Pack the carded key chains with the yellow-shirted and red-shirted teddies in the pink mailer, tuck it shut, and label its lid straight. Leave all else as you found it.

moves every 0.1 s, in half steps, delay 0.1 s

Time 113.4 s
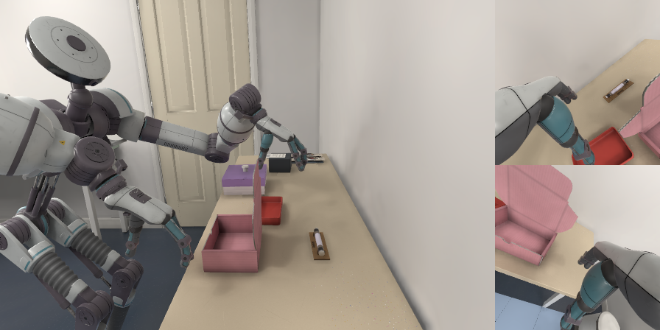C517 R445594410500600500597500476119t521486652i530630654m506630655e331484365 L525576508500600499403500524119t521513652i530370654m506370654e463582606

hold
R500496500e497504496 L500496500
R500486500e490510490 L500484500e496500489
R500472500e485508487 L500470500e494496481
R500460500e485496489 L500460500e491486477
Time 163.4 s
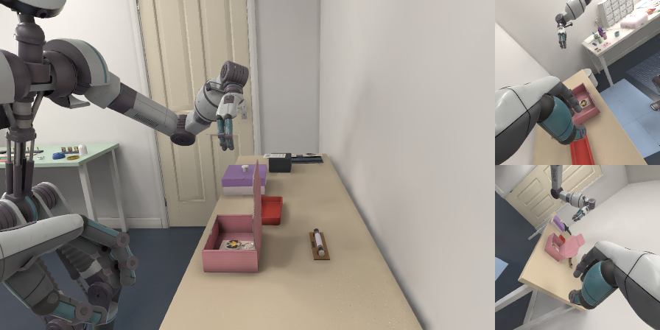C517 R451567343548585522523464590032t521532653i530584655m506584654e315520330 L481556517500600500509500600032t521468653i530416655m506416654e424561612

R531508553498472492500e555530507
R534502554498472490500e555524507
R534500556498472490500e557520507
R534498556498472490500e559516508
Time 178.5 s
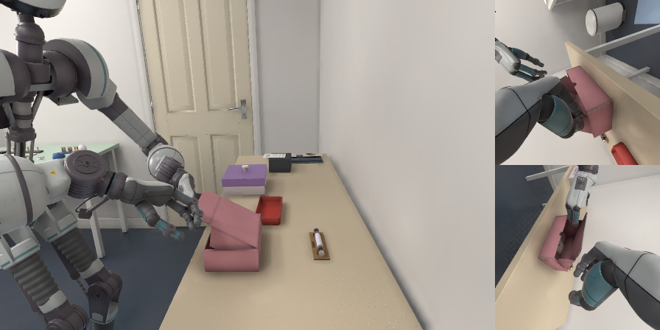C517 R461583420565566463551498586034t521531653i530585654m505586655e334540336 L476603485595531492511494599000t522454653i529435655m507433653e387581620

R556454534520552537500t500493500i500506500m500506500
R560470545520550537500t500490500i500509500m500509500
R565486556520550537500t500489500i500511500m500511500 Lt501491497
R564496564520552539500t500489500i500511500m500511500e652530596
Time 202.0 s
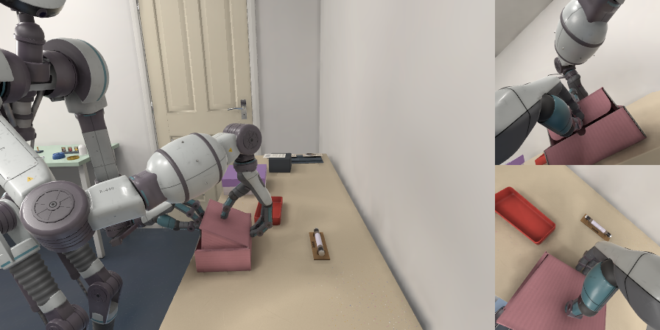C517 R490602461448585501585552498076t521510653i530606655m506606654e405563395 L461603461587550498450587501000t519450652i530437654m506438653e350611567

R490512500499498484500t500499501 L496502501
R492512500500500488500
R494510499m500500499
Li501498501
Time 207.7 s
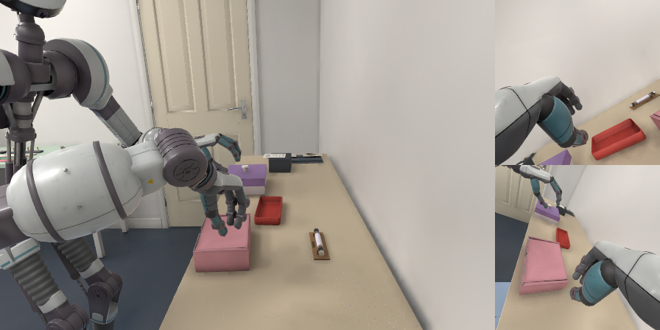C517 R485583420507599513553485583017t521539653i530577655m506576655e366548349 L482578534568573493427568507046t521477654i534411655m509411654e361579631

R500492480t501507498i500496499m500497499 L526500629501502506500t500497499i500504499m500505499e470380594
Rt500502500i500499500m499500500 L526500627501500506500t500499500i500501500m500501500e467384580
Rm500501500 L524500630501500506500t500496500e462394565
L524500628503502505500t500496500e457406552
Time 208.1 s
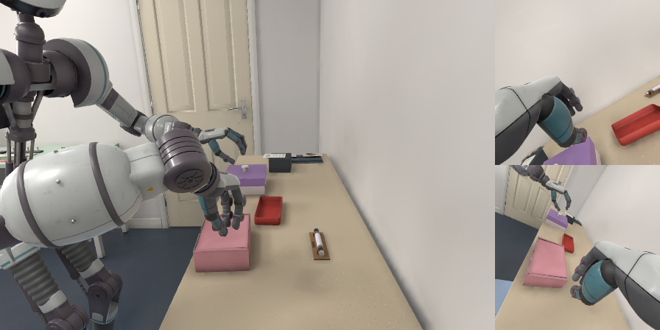C517 R485581416508598516543482588011t522543653i530574654m506574654e367547349 L487578561564576492424565509039t522474653i534414654m509414654e355554652

Ri500501500 L526502627503502505500i500502500m500502500e457422539
L528500627501502504500t500500501i499500500m500500501e461430530
L526502629501502504500t500499500i500501500m500501500e464438524
L526500629503502504500i500499500m500499500e471442520
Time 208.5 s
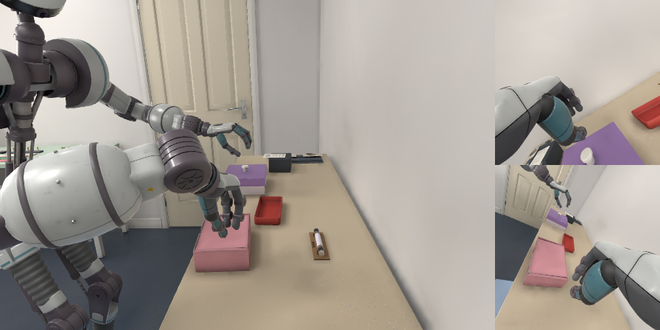C517 R484581416508598516543482588013t521541653i530575654m506575654e367547349 L492578587561579491422562511036t522471653i533415655m509414655e346536661

L524500630501500506500t500499500
L526502629501500506500
L526500629501502506500
L526502629503502505500
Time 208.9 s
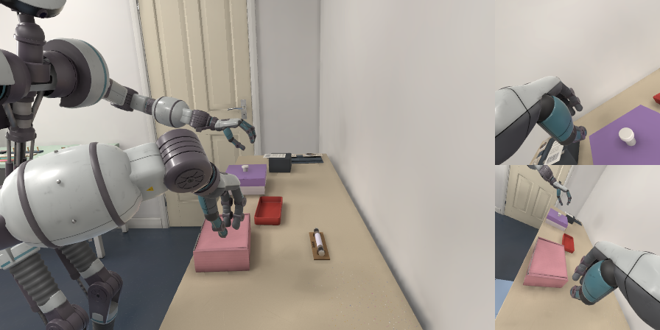C517 R485581416508598516543482588013t521541653i530575654m506575654e367547349 L497578614558581490420559513036t522470653i534414655m509414654e342524664

R500500500 L526504627501502506500
L529512621
L529522614501500504500
L530534606503500504500
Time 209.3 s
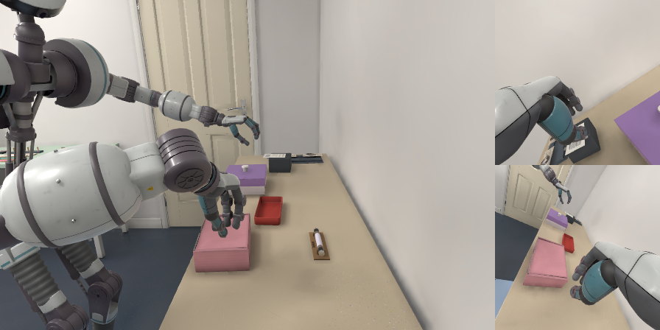C517 R484581416508598516543482588013t521541653i530575654m506575654e367547349 L502580639555583489419556514036t522470653i534414655m509414654e345513667

L530542596503500504500
L521532561
L509514525
hold
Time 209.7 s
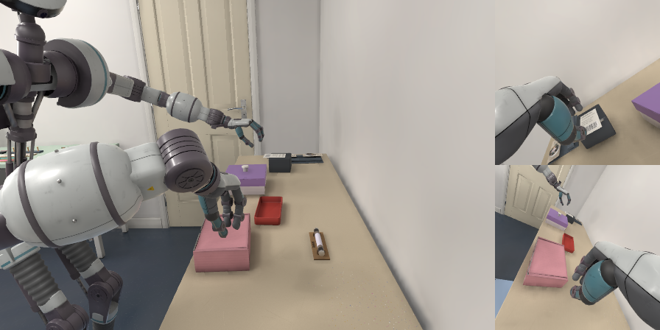C517 R485581416508598516543482588013t521541653i530575654m506575654e367547349 L507586656554584489418555515036t522470653i534414655m509414654e352513667

hold
hold
hold
R502500502
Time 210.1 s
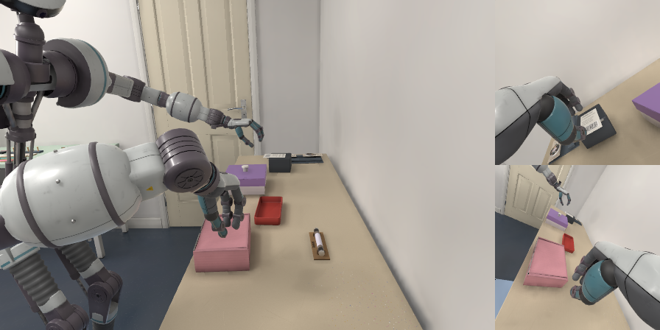C517 R484581416508598516543482588013t521541653i530575654m506575654e367547349 L507586656554584490418555515036t522470653i534414655m509414654e352513667

R502498502 L500502500
hold
hold
hold
L501508504499500494500
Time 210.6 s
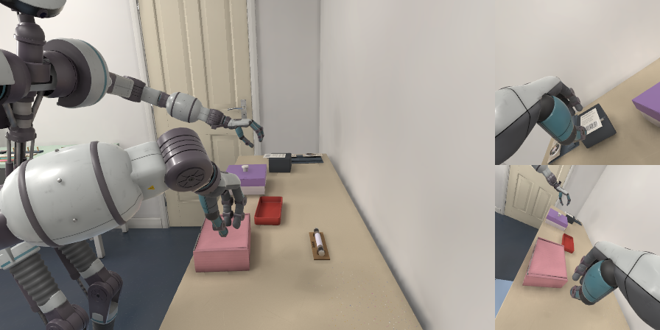C517 R485581416508598516543482588013t521541653i530575654m506575654e367547349 L507586656554584490418554515036t522470653i534414655m509414654e352513667

L503518504497500486500
L502526502496500482500
L504528499496500478500
L507534503495500475500e481616459
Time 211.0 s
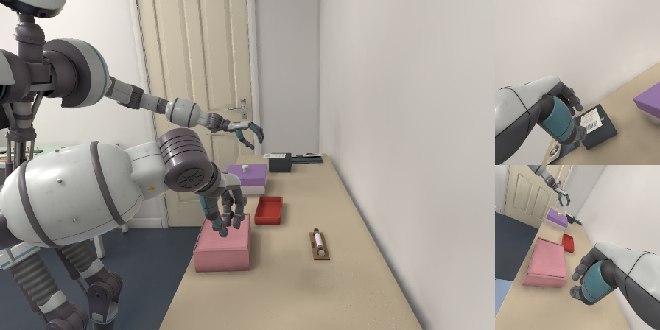C517 R485581416508598516543482588013t521541653i530575654m506575654e367547349 L507589656560580489422561514036t522470653i534414655m509414654e349524664

L507540503494500473500e487626447
L508542500494500471500e493628438
L506540499495500475500
hold
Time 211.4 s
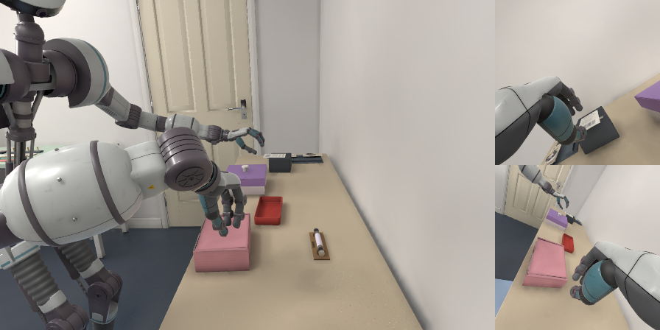C517 R485581416508598516543482588013t521541653i530575654m506575654e367547349 L509595657572569487432573512036t522470653i534414655m509414654e346549655

L502502502
hold
hold
hold
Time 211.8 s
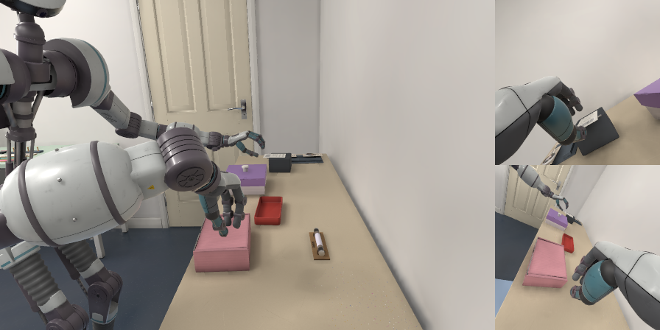C517 R485581416508598516543482588013t521541653i530575654m506575654e367547349 L510599656577562486439579511036t522470653i534414655m509414654e347556650

hold
hold
L500498500
hold
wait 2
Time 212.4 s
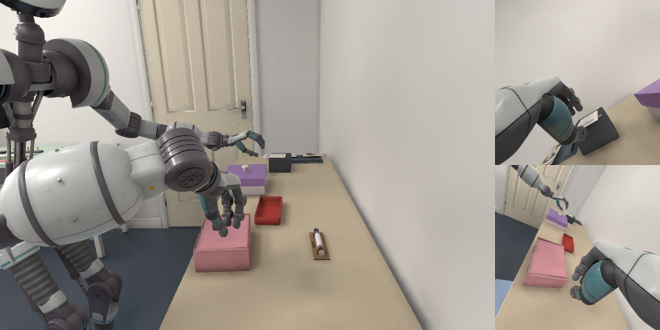C517 R485581416508598516543482588013t521541653i530575654m506575654e367547349 L510598657577562486439579511036t522470653i534414655m509414654e347556651

L510506500
L522512498
L529516494
L529516494500498500500
L527516494
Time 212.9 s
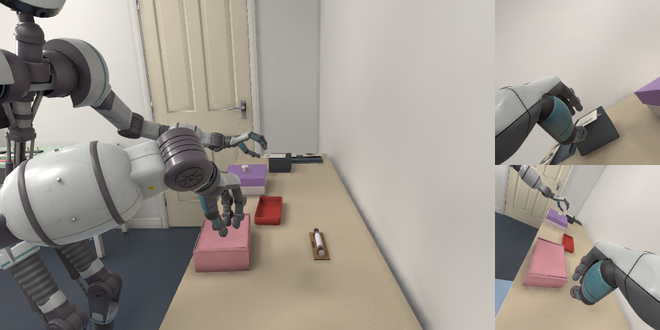C517 R485581416508598516543482588013t521541653i530575654m506575654e367547349 L514600656577562486439579511036t522470653i534414655m509414654e351557650

L524514495
L516508497
hold
hold
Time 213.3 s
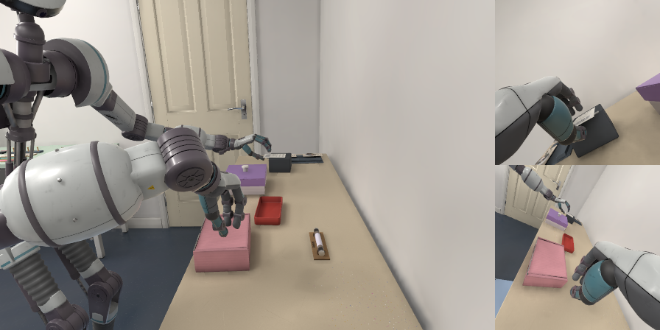C517 R485581416508598516543482588013t521541653i530575654m506575654e367547349 L519603655577562486439579510036t522470653i534414655m509414654e355560648

Lt500498500i500502500m500502500
Lt500494500i500505500m500505500
hold
Lt500495500i500505500m500505500
Lt500496500i500505500m500505500
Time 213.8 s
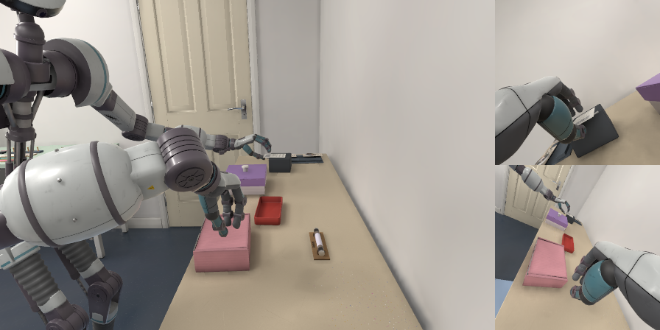C517 R485581416508598516543482588013t521541653i530575654m506575654e367547349 L519603655577562486439579510028t522466653i534418655m509418655e356560648

Lt500496500i500505500m500505500
Lt499495500i500505500m500505500
Lt499495500i500505500m500505500
Lt500495500i500505500m500505500
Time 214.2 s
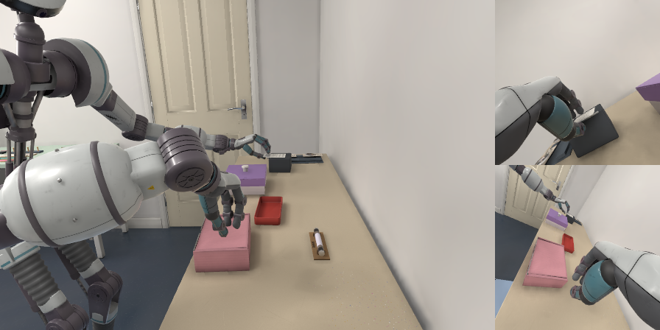C517 R485581416508598516543482588013t521541653i530575654m506575654e367547349 L519603655577562486439579510017t522461653i534424655m509423655e356560648

Lt500495500i500505500m500505500
Lt500495500i500506500m500505500
Lt500495500i500506500m500505500
Lt500495500i500506500m500505500
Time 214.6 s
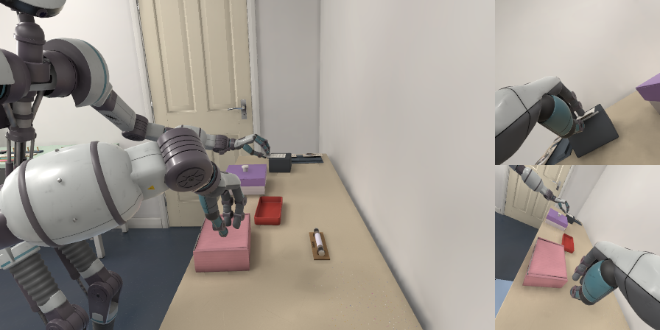C517 R485581416508598516543482588013t521541653i530575654m506575654e367547349 L519603655577562486439579510005t521455654i534430655m509430655e356560648

Lt500495500m500505500
Lt500496499i499502499m500501499
Lt501493497i499503498m500502498
Lt501490496i498505497m500504497
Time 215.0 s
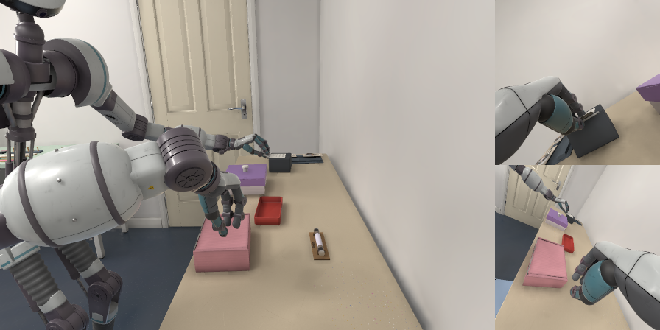C517 R485581416508598516543482588013t521541653i530575654m506575654e367547349 L518603655578562486439579510000t521453654i534433656m509433656e355560648

hold
Lt501492497
Lm499504498
hold
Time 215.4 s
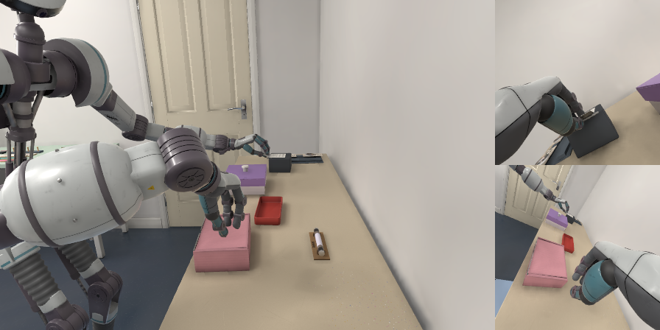C517 R485581416508598516543482588013t521541653i530575654m506575654e367547349 L519603655578562486439579510000t521451653i533433655m510433654e356560648

L498498500
L498486500
L498470500
L498452500
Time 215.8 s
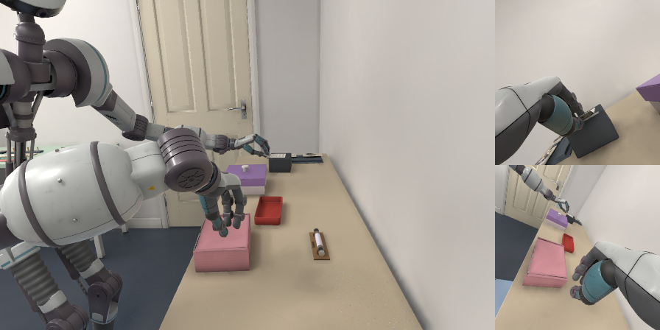C517 R485581416508598516543482588013t521541653i530575654m506575654e367547349 L519602655578562486439579510000t521451652i533433654m509433654e355559648

L498442500
L500434500
L502432500
L501426494
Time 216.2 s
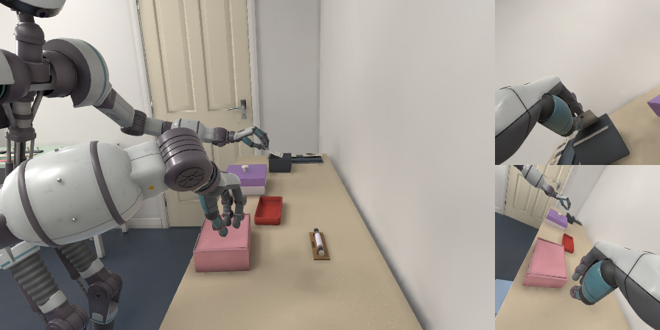C517 R485581416508598516543482588013t521541653i530575654m506575654e367547349 L518591655577562486439579511000t522450652i533434654m509433654e353553652

L498422478
L486442444500500498500
L480470410500498498500
L476492391
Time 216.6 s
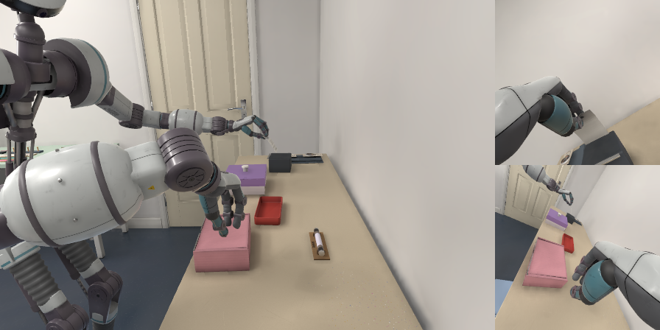C517 R485581416508598516543482588013t521541653i530575654m506575654e367547349 L518577650578562486439579511000t522450652i533434654m509433654e349546656

L476498384500498498500
L476500384500498498500
L477500386500498498500
L475500387500498498500
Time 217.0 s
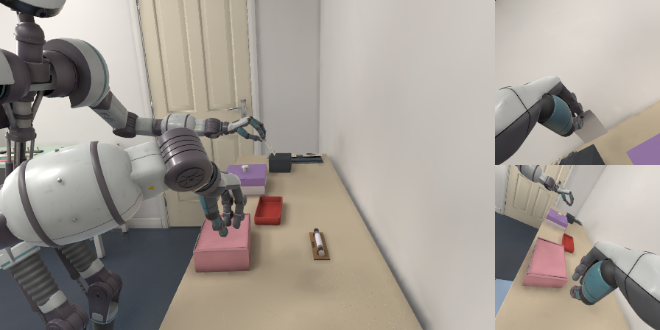C517 R485581416508598516543482588013t521541653i530575654m506575654e367547349 L513576627578561488440579509000t522450652i533434654m509433654e343557649

L475502387
L475500387t500494498i500504499m500504498
L477498386500498498500
L477500386e494562440
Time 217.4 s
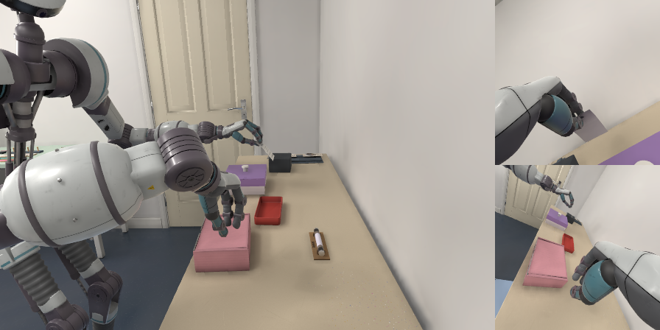C517 R485581416508598516543482588013t521541653i530575654m506575654e367547349 L508576604579561489440580508000t522450652i533434654m509433654e339571639

L477500386
L475498387500500500500
L475502387500498500500
L475500387
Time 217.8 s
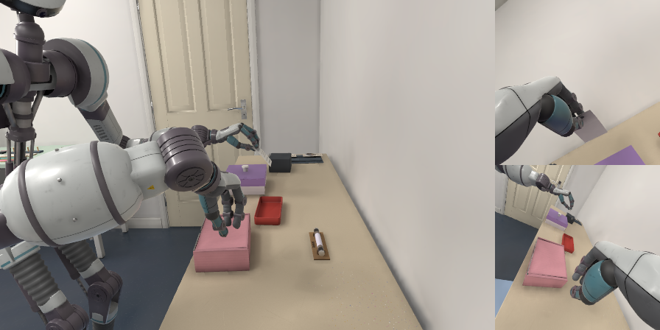C517 R485581416508598516543482588013t521541653i530575654m506575654e367547349 L503576580579560491440580507000t522450652i534434654m509433654e339583626

L477500386498498498500e501560416
L477500386
L475500387500498500500
L475498387500498500500
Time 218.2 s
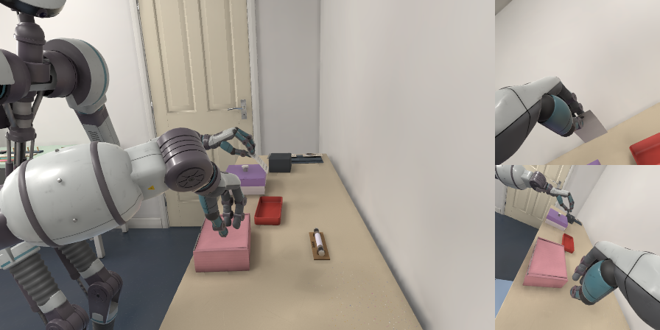C517 R485581416508598516543482588013t521541653i530575654m506575654e367547349 L499576557580560492441580506000t522450652i534434654m509433654e339596608

L475500387
L477500386500498498500e494540393
L477500386e493532395
L476500384e504522420
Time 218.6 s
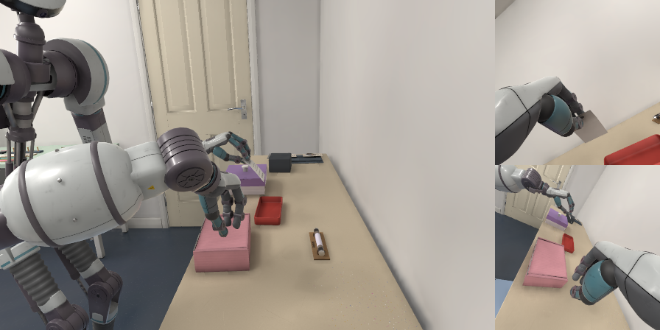C517 R485581416508598516543482588013t521541653i530575654m506575654e367547349 L494576534580559494441580505000t522450652i534434654m509433654e338606586

L475500387500500500500e519512455
L475500389500498500500e534508479
L477500388e547506488
L477500386498498498500e560504492
